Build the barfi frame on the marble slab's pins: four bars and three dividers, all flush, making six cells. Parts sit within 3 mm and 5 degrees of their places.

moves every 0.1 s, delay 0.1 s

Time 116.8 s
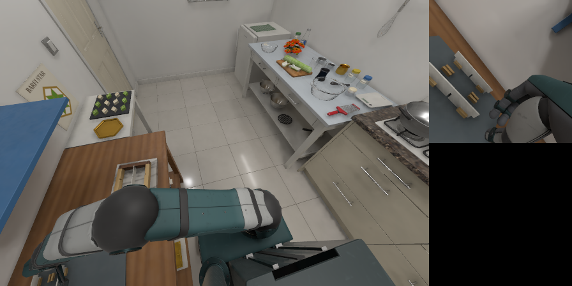C554 R361666239485599508406488468013t515533625i524561626m507561625e466566262

R481507458495499499500
R478512470
R474513481
R471511488
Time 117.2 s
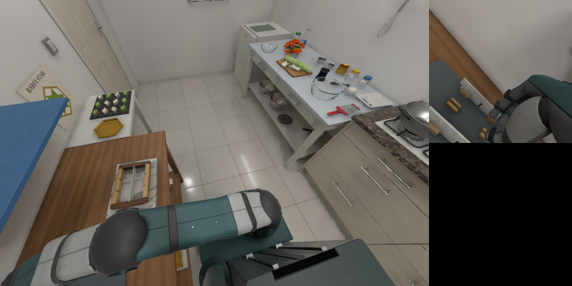C554 R351669223487599503406489467013t515533625i524561626m507561625e461578255

R470508491
R471506493
R478504495
hold
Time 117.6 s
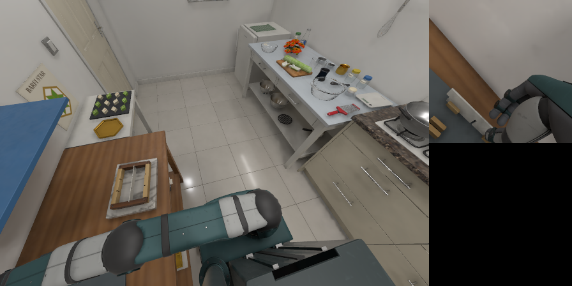C554 R339673220487599503406489467013t515533625i524561626m507561625e455597253

hold
hold
hold
R499507500
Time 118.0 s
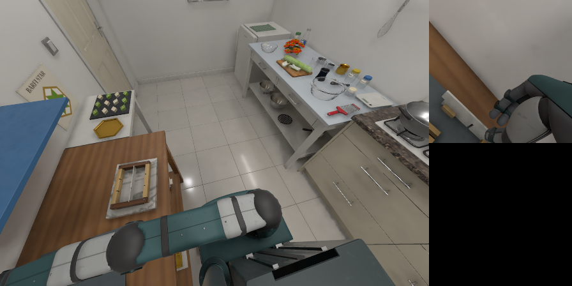C554 R338673219487599503406488467013t515533625i524561626m507561625e454602253

R500514500
R500518500
R500516500
R500509500
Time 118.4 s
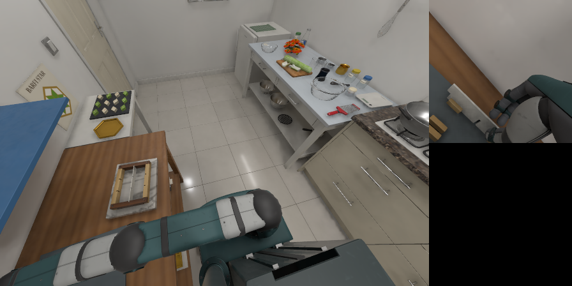C554 R338679219487599503406488467013t515533625i524561626m507561625e453606253

hold
hold
Rt500506500i500494500m500495500
hold
Ri500493499m500495500
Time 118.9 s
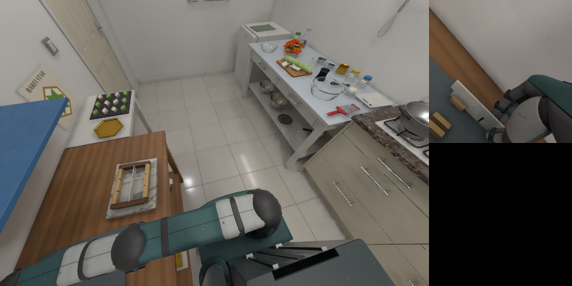C554 R338680219486599503406488467012t515533625i524560626m507560625e453608253

Rt500506499i500493499m500495500
Rt500506500m500495500
Rt500501500i499499500m500499500
Rt501505498i498498499m500499499
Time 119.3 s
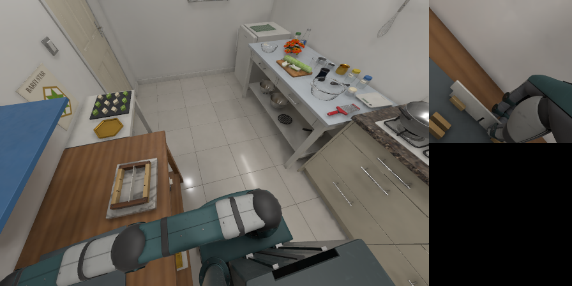C554 R338680219486599503406488467000t515538625i525553626m507554626e453608253

Rt501508496i498497498m499499498
Rt501508497
R500498500t501509498i499495499m500496499
R500491500499500501500t501508498
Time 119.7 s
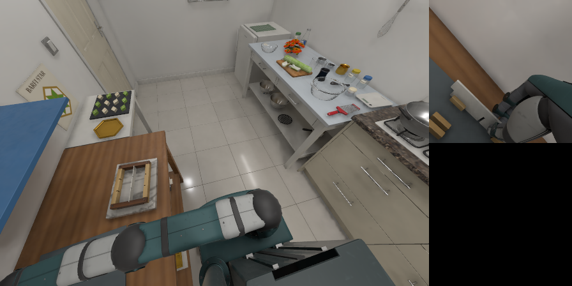C554 R338680219486599503406488467000t515540624i524554625m506554625e453608253

R501483500499500502500
R503477500499500505500
R508476499499499507500
R526483497500498503500
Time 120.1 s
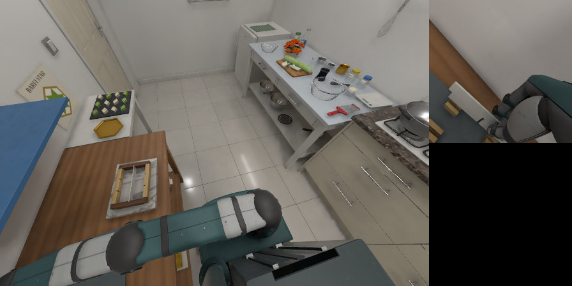C554 R338674219483598501407484468000t515539625i524553626m507554626e454600253

R545492495501497497500
R555497492502496493500
R556499489503496490500
R555500489504496489500
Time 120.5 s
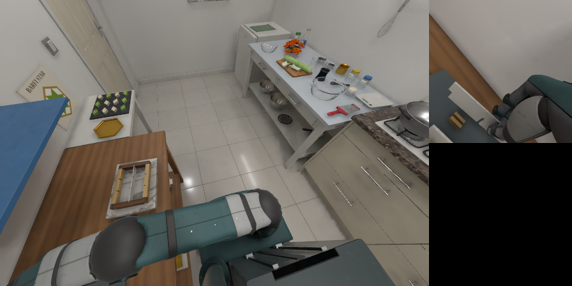C554 R354670217483599502408485464000t515539625i524553626m507554626e461578252

R552503491504496490500
R537514493503497493500
R520524496502498495500
R507526497
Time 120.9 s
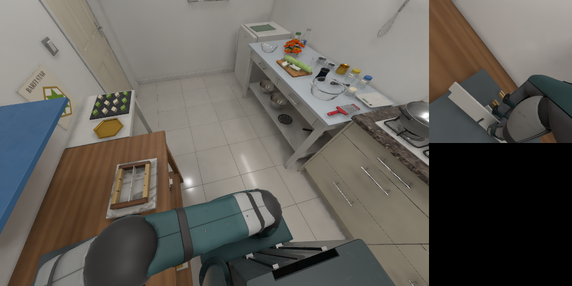C554 R374672214495600505409497458000t515539625i524553626m507554626e468567250

R502520498499501499500
R501511500496506498500
R500504501492511497500
R499500502490514497500
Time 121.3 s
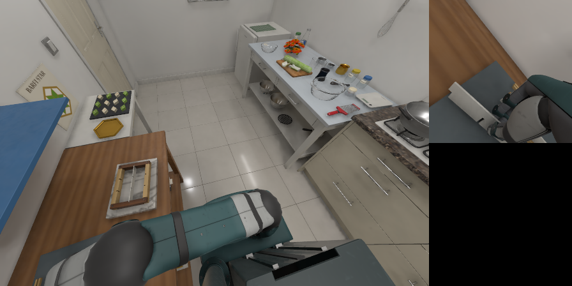C554 R376680213498600504408500461000t515539625i524553626m507554626e466571249

R500500502489516497500
R500501503488516497500
R500500503488516498500
R501500503488516498500m499495498
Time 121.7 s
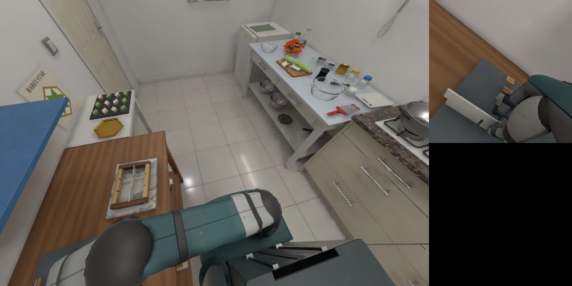C554 R376680213501599488402499482000t515539625i524553626m507554626e466571250

R501501503487516499500
R501501502487515500500
R501501502487515501500
R501500502486514502500
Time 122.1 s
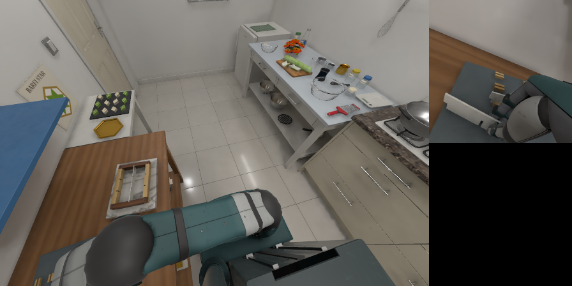C554 R376680214498595470400500506000t515539625i524553626m507554626e466570251

R502501502486514502500
R503502502485513503500
R502502502485513504500
R502502502485512505500
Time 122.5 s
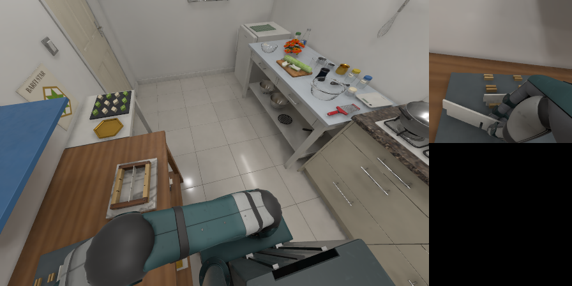C554 R377680214487587452404500526000t515539625i524553626m507554626e466569252

R503503502485511506500
R503503502485509506500
R502502501487507505500
R501501500492504503500
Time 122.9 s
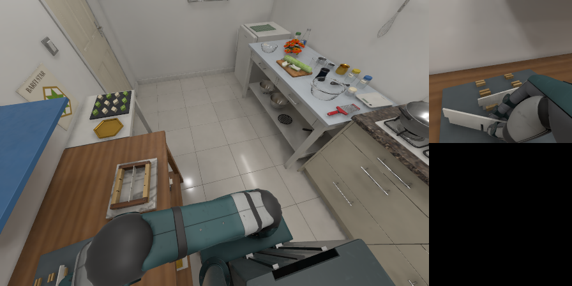C554 R377680214472573438409500542000t515539625i524553626m507553626e465571252

hold
R500500500
hold
hold
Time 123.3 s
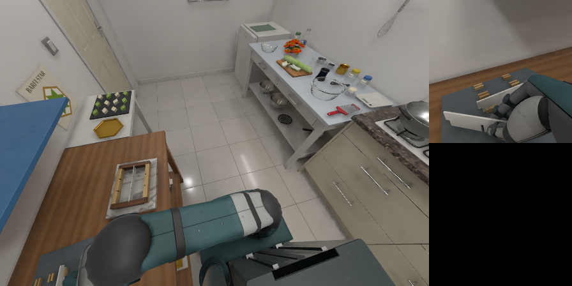C554 R377680214467568434411501545000t515539625i524553626m507553626e465572252

hold
R500501500
hold
hold
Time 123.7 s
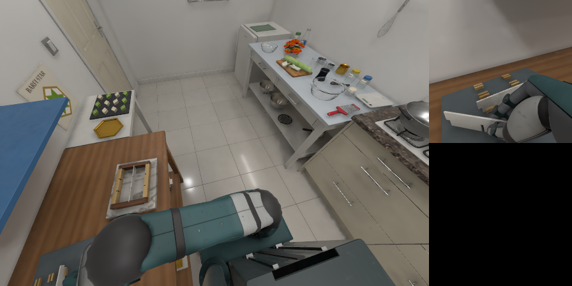C554 R377681214467568434411501545000t515539625i524553626m507553626e465572252

hold
R500491500t501511497i499495498m499495497
R500482500t501512496i499494497
R501473500m499494497
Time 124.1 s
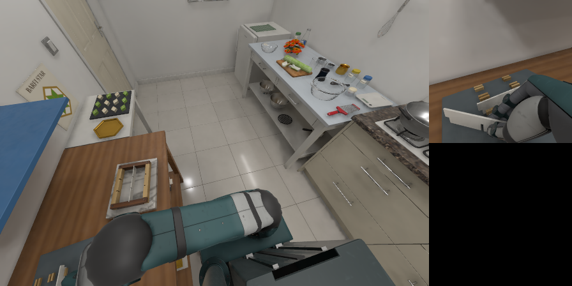C554 R377678214467568434411500545000t515539625i524553626m506553626e465571252

R501467500
R500467500
R500473500
R500484500
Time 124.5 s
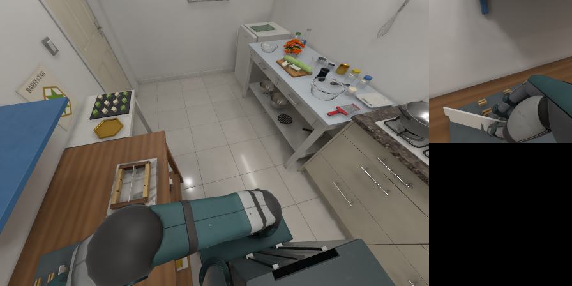C554 R377666214467568434411500545000t515540625i524553625m506554626e470563254

hold
hold
hold
R500500499500500501500 B497500500
B490500500
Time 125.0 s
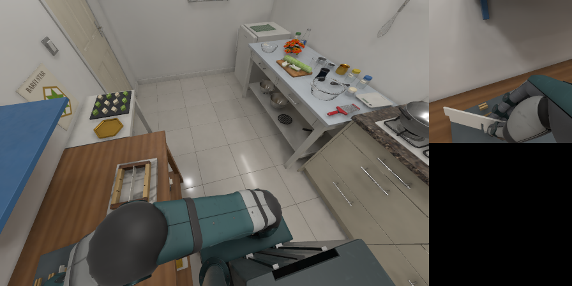C554 R377663214467568434411501545000t515540625i524553625m506554626e473560254

R501500499 B479500500
B467500499
B457500499
B448500499
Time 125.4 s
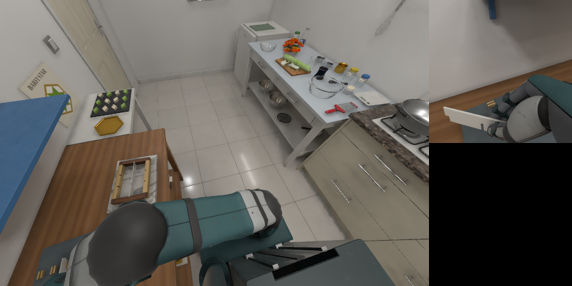C554 R377663214467568434411500545000t515540625i524553625m506554626e473560254

R500500500 B441500499
B436500498
B433500498
B432500498
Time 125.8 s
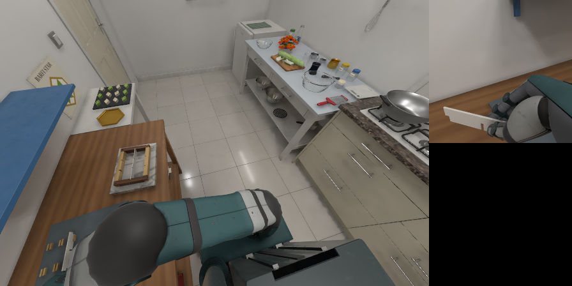C554 R377663214467568434411500545000t515540625i524553625m506554626e472561254

B433500498
B436500498
B441500498
B448500499
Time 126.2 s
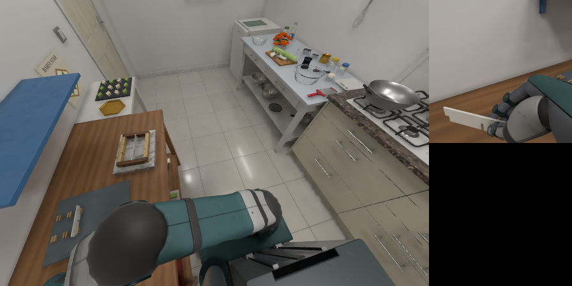C554 R377663214467568434411500545000t515540625i524553625m506554626e472561255

B456500499
B466500499
B477500500
B489500500
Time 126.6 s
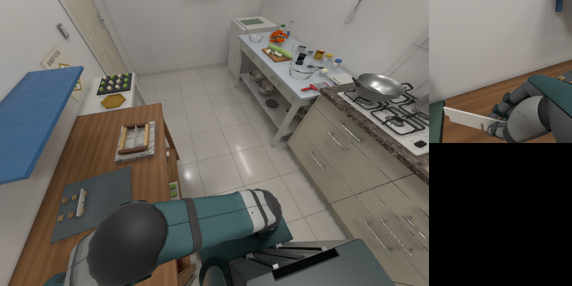C554 R377663215467568434411500545000t515540625i524553625m506554626e472560255

hold
Rt500511496
hold
hold
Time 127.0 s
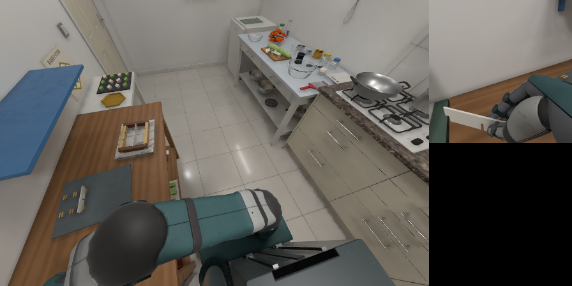C554 R377663214467568434411500545000t515540625i524553625m506554626e472561254

R501500514500502500500
R501500531501505500500
R501499546501507500500
R501499556501509499500
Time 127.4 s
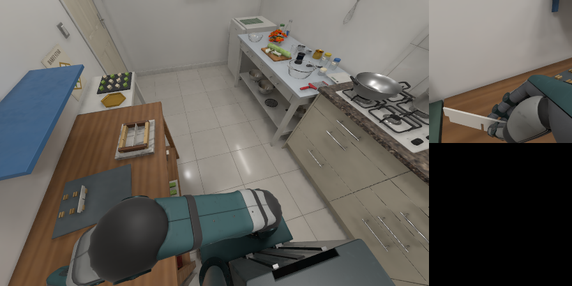C554 R377663221465568436412500548000t514540625i524553625m506554626e473559257

R502500563501510499500
R502500566502511499500
R501500566502511499500
R501500566502511499500
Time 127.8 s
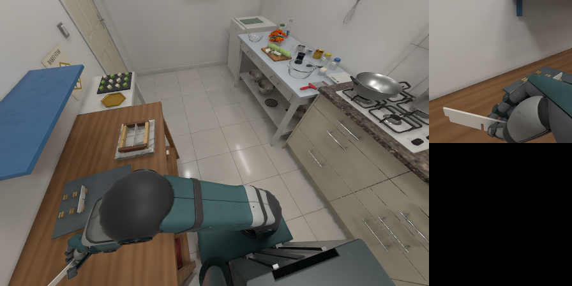C554 R377663246457569442420500560000t514540625i524552625m506554626e474556267

R502500567501511499500
R501499568501512499500
R501500568501511499500
R502500568502511499500
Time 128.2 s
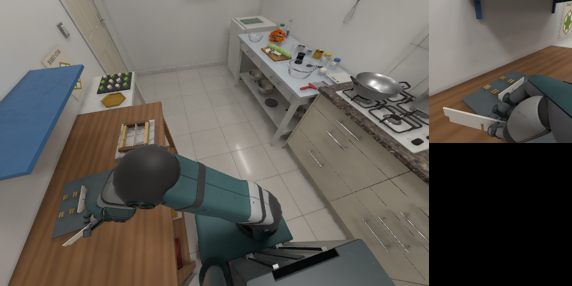C554 R378663273449571451431500572000t514540625i524552625m506554626e474555277

R502500568502511499500
R502499568501511499500
R502500568501511499500
R502500568501511499500
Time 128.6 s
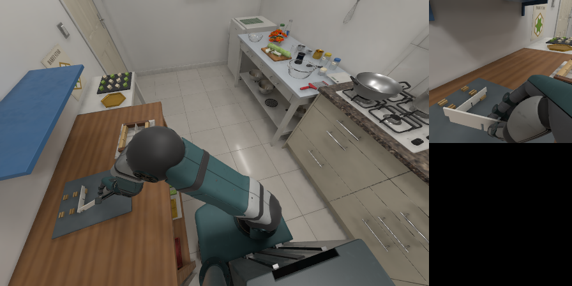C554 R378663301443573461443499582000t514540625i524552625m506554626e475555288

R502500568501510499500
R502499568501510499500
R502499568501510499500
R503500568501509499500
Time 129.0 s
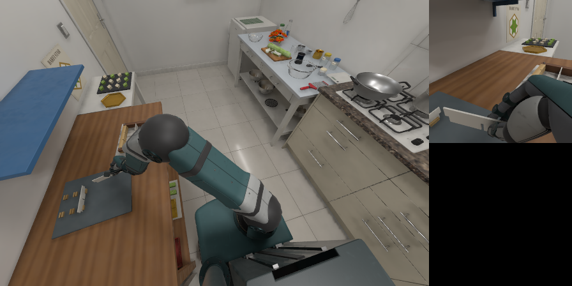C554 R378663329439574471456499590000t514540625i524552625m506554626e476558299

R503500568501509499500
R503500568501509499500
R502500568501509499500
R502500568501508498500
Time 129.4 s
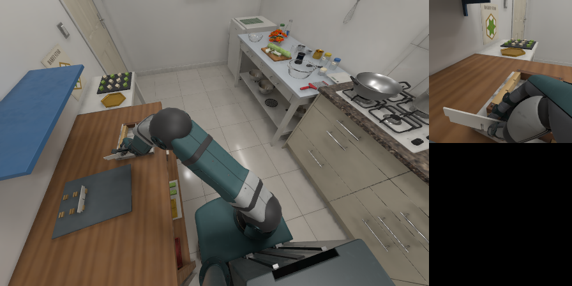C554 R378663357437575480469499595000t514540625i524552625m506554626e476564309

R503499567501508498500
R503499566501507499500t501511497m500493496
R503499563501507499500
R502501557501506499500
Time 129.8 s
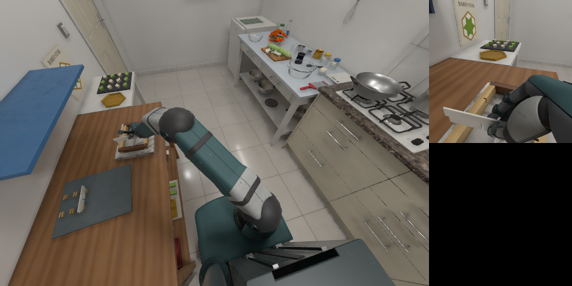C554 R379663385438577487479499598000t514540625i524552625m506554626e476574320

R502507541501504500500
R502513525501503500500
R501510511
hold
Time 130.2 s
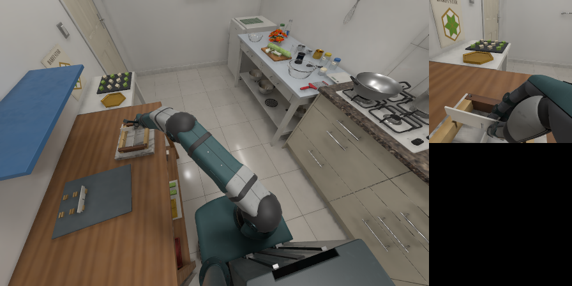C554 R379666403438578492485499599000t514540625i524552625m506553625e476585328

hold
hold
hold
R501500500
R500501500501499500500
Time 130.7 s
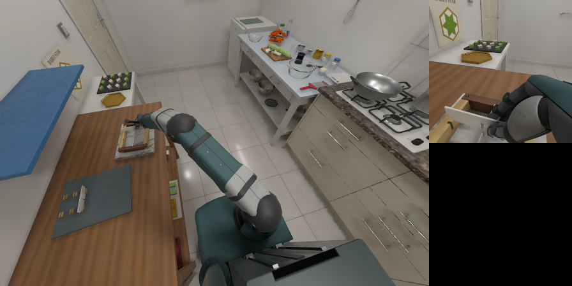C554 R379667404438578492486499599000t514540625i524552625m506553625e476586328

R499502500504498500500
R499506500505497500500
R500509500
R500509500
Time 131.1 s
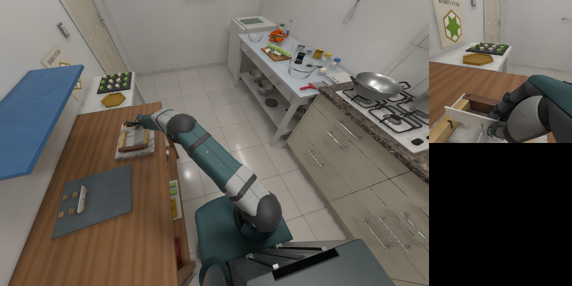C554 R379668404438578494483494598000t514540625i524552625m506553625e476587328

hold
hold
hold
hold
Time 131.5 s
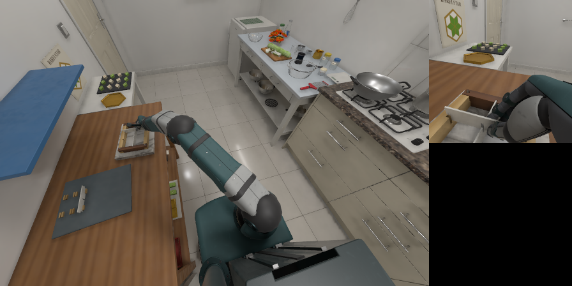C554 R379670404438578494483494598000t514539625i524552625m506553625e475588329

hold
R501500500
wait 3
R500502500
R500505500
R501507500501500500500
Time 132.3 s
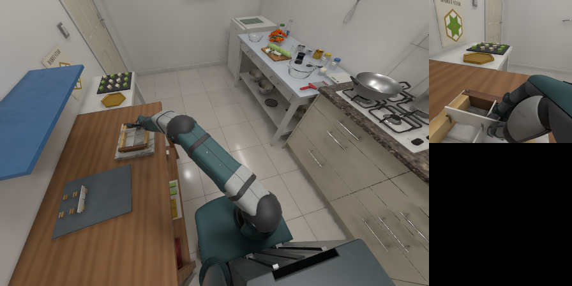C554 R379671404438578494483494598000t514539625i524552625m506553625e475588329

R501507500
hold
R500502500
hold
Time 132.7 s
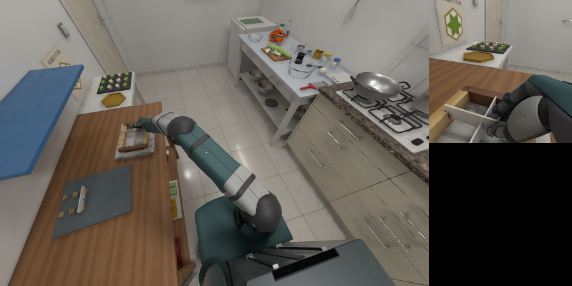C554 R379673404438578495483493598000t515540625i524552625m506553625e475590329

hold
hold
hold
hold
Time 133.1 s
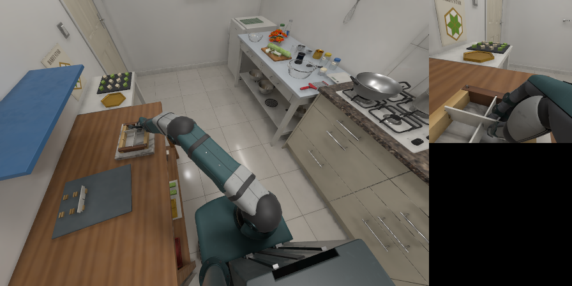C554 R379674404438578495483493598000t514539625i524552625m506553625e475590329

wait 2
R500505500
R500510501
R500509501t502512496
hold
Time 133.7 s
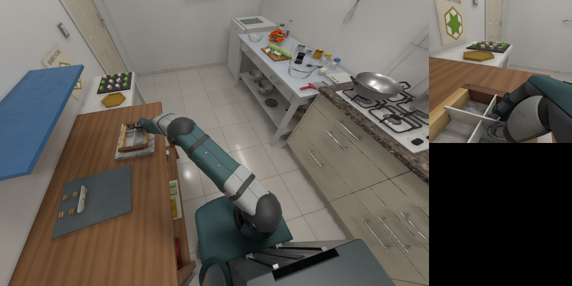C554 R379676404438578495482493598000t514539625i524552625m506553625e474591329

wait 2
Rt500506498i499497499m500497499
Rt499500500i500500501m500499500
Rt500498500i500502500m500502500
Rt500496500i500504500m500504500
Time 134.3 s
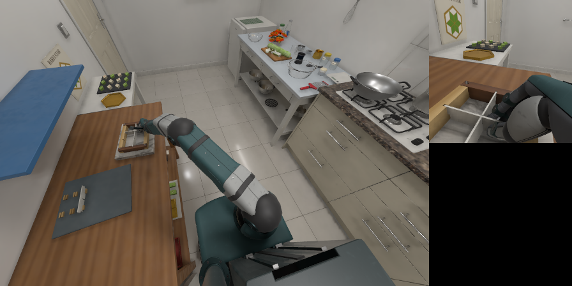C554 R379676404438578495483493598000t515538625i524553626m507554626e474592330

Rt500492499i500509500m500509499
Ri500508500m500507500
Rt500496499
hold
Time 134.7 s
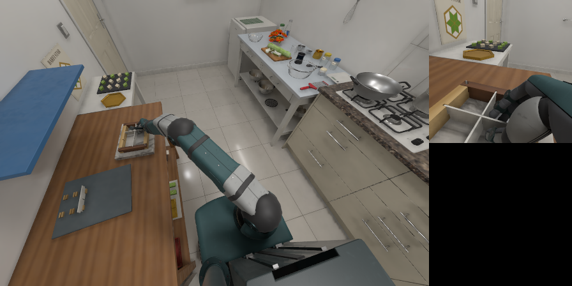C554 R379677404438578495483493598015t515531624i524561626m507561625e474592330

R500495500
R500485500t500501500
R500478500
R501476499
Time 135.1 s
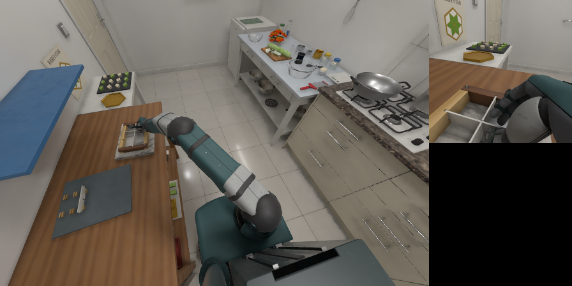C554 R379673404438578495483493598015t515532624i524562626m506562625e475590329

R500481500
R500491500
R500498500
hold
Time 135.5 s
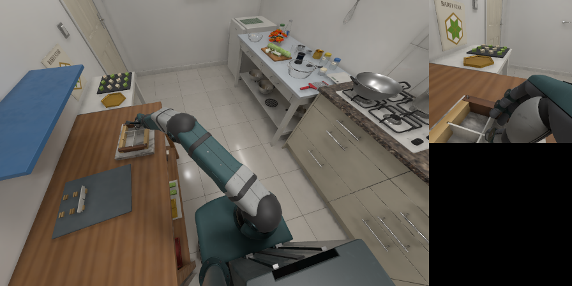C554 R379667404438578495483493598015t515532624i524562626m506562625e476585328

hold
R497500489502496497500t501502500i499498500m500499500
R493499477505491493500t501506499i499496499m500497499
R488498464509485490500t500502500i500498500m500499500
R485497455511481488500t500499500i501500500
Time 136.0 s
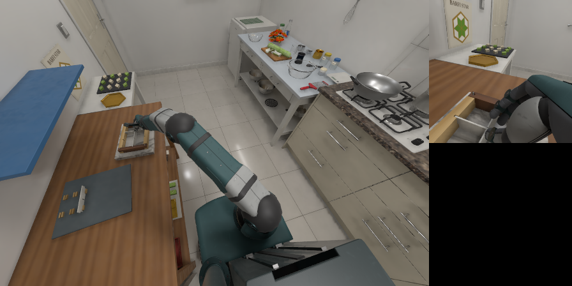C554 R378667400442581494476491597012t515534624i523560626m506561625e475584326

R483498447513478486500i500502500
R481498441514475485500i500501500
R480498438515474485500
R480498438515474486500
